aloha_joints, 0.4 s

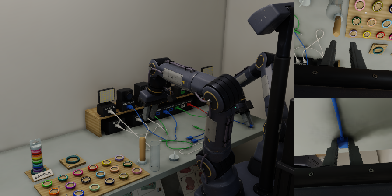R joints 18 37 -9 82 -25 88 167, 368 -420 816, -57 1 -82, -1 -100 0, 19. L joints -1 -18 4 108 -20 74 4, 338 289 1047, 31 -1 -95, 1 100 0, 25. Torso joints 398. Base. Camera -702 1105 1593, 74 -58 -34, -61 -79 0
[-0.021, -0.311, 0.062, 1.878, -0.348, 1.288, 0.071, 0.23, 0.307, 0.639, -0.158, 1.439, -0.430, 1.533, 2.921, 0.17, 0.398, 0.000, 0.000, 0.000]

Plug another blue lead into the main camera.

[-0.021, -0.311, 0.061, 1.879, -0.348, 1.288, 0.070, 0.23, 0.278, 0.594, -0.160, 1.432, -0.444, 1.589, 2.896, 0.00, 0.398, 0.000, 0.000, 0.000]
